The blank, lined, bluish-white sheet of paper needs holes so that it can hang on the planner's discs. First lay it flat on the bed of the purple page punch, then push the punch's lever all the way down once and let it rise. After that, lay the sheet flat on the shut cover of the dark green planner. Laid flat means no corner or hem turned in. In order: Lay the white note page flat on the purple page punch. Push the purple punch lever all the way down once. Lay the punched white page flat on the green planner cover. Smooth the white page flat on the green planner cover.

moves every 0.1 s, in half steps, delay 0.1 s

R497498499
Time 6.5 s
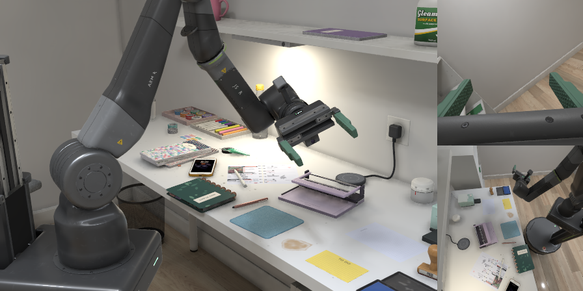C519 R550590497529519406410540481110e481509528

R497502499
R497512499e500514500
R499526498e499528498
R499538498e500540500
R497546499e503544501
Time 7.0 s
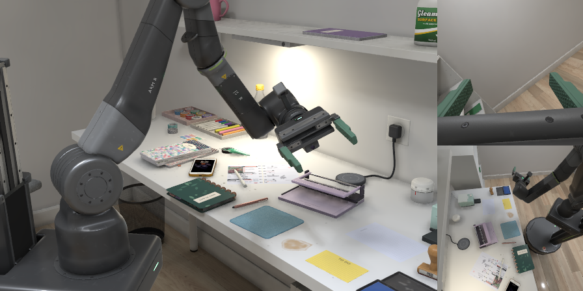C519 R550595497529519406410540481110e481512528

R497552499e506548504
R497546499e503544501
R499540498e500542500
R497538499e499540498
R497540499e500540500
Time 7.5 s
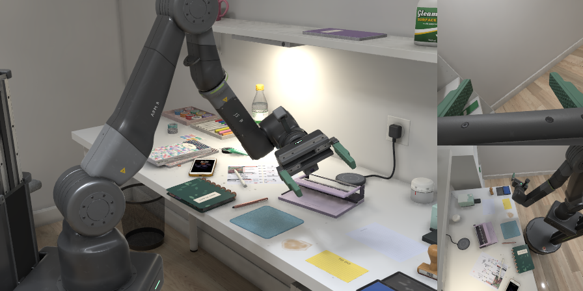C519 R550608497529518406410540481110e482525529

R497540499e500540500
R499538498e500540500
R499536498e499538498
R497536497e499538498
R497538499e500540500
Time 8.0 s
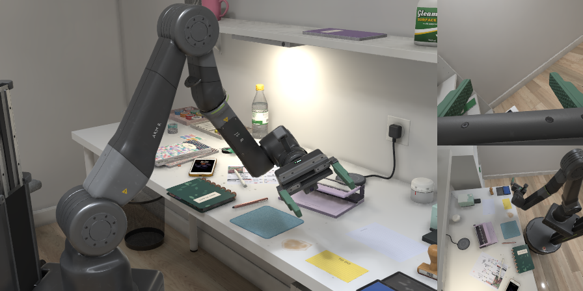C519 R550619497529518406410540481110e482536529

R497540499e500540500
R497534499e497538499
R497522499e492532494
R499510498
hold
